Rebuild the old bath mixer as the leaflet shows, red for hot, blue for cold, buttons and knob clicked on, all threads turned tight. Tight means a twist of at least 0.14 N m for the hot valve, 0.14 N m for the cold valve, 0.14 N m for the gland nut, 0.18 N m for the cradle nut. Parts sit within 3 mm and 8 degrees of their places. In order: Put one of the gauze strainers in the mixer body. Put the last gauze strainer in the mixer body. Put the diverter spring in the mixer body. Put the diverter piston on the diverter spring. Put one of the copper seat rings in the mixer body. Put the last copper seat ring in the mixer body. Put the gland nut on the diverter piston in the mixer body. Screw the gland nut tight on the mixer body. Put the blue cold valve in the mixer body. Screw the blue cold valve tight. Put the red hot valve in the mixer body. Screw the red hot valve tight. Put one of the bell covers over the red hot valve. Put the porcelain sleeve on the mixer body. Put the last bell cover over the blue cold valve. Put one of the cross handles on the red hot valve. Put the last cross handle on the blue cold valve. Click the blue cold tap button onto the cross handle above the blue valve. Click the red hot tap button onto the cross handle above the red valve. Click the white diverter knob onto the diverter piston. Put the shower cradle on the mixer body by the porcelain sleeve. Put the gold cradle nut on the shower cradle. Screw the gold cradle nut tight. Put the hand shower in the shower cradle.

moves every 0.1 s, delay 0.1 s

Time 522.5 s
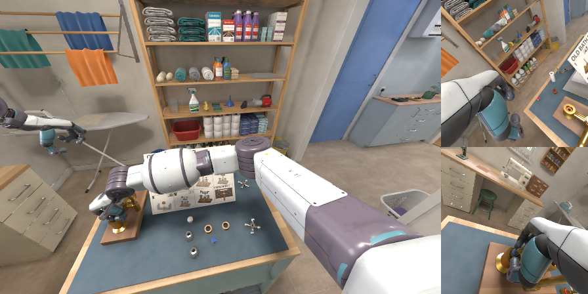C536 R390649330500600500403500524009t524536633i527577634m509554590e528579342 L346590374500600500477500403024t524472633i525411635m509446592e335568241

R501500499500549500500m500500496
R502500499501553500500t503513495m500500496e468521483
R501500499501555499500i502488495m500500496
R501500499501556499500m500500496e452521473
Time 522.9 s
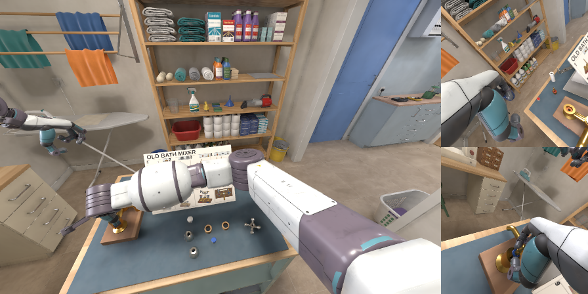C536 R391649330499600499438501579008t523537633i527577634m509554585e521588337 L346590374500600500477500403024t524472633i525411635m509446592e335568241

R501500498501556498500
R501500498501546498500m500501497
R501500499501527498500e473508482
R500500499501511499500
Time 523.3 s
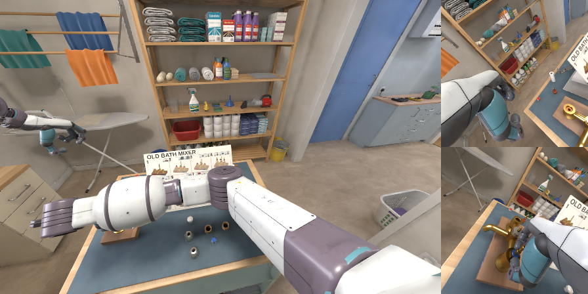C536 R391649330499600499507501600009t523536633i527576635m509554581e504597326 L346590374500600500477500403024t524472633i525411635m509446592e335568241

Rm500501498
hold
hold
hold
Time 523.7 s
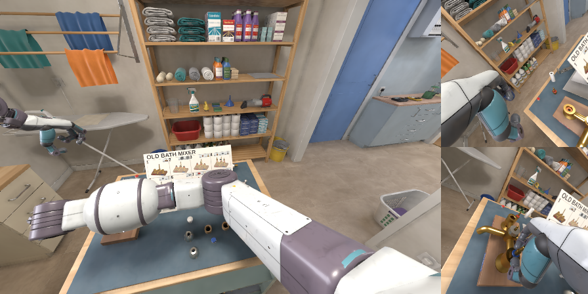C536 R391649329499600500517500599009t523536633i527576635m509555579e500597324 L346590374500600500477500403024t524472633i525411635m509446592e335568241

R500501500500499499500t502507497i501494497
R500501500500498500500t500499500i500499500
R500501500500497500500i500501500
R500501500500494500500t500499500
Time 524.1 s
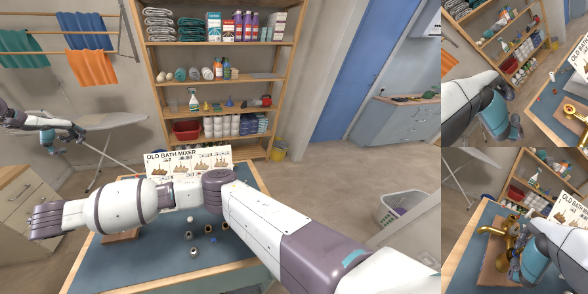C536 R391649329500600500515500599010t523536633i527577635m509556578e500597324 L346590374500600500477500403024t524472633i525411635m509446592e335568241

R500501501500477500500t500499500i500501500
R499501502500459500500t500498500i500501500e537483527
R500500502500448500500t500494501i499504500m500500501
R500499502500446501500t500494501i499507500m500499507e547477528
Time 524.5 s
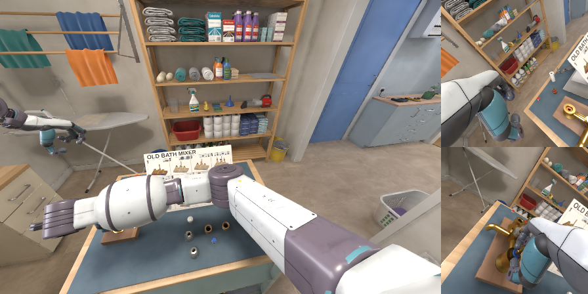C536 R391650330501600500485500599013t523534633i526579635m509556578e508594329 L346590374500600500477500403024t524472633i525411635m509446592e335568241

R499499501499445502500t501495500i499507500m500498509
R498499501499446502500t501501499i500503500m500499510e539476521
R498499500499450502500t501503499m500500507
R499499501499455501500t500502500i500499500m500501506
